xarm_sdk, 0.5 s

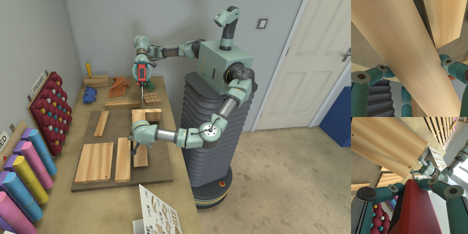R 465 -128 325, 24 75 -62, 16 60 78, 33, tips 0 -19 145, 24 11 145, -26 12 145. L 546 131 124, -18 -58 -79, 96 -29 -1, 62, tips 0 59 146, 21 -20 144, -21 -19 144. Base. Camera 752 882 900, -36 -69 -63, -91 41 6
right.set_servo_cartesian([465.3, -127.7, 324.7, 128.3, 1.2, 163.4])
right.set_gripper_position(200)
right.move_thumb(0.0, -18.6, 144.7)
right.move_index(24.2, 10.6, 145.4)
right.move_middle(-26.2, 12.5, 145.4)
left.set_servo_cartesian([546.3, 130.5, 123.7, -179.5, 37.7, 73.5])
left.set_gripper_position(368)
left.move_thumb(0.0, 58.9, 145.8)
left.move_index(20.9, -19.6, 143.8)
left.move_middle(-21.3, -19.2, 143.6)
base.move(0.0, 0.0, 0.0)

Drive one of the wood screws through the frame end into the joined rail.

right.set_servo_cartesian([473.5, -127.3, 315.7, 130.0, 0.5, 164.0])
right.set_gripper_position(112)
right.move_thumb(2.0, -0.7, 135.3)
right.move_index(-25.8, -1.4, 106.4)
right.move_middle(21.9, -4.7, 106.4)
left.set_servo_cartesian([546.4, 130.6, 123.8, -179.5, 37.7, 73.3])
left.set_gripper_position(276)
left.move_thumb(0.0, 13.6, 135.4)
left.move_index(22.5, 10.2, 136.6)
left.move_middle(-19.4, 9.4, 135.5)
